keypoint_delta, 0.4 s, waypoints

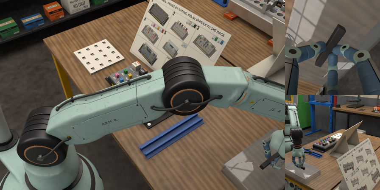R 423 795 410, 0 100 1, 57 0 -82, 10, tips 0 -21 147, 6 5 146, -8 5 146. Base. Camera 861, 0 76 66, 100 0 0

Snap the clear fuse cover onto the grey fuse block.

R495483502505500492495500508t500516492i483488487m516490489 B500500500
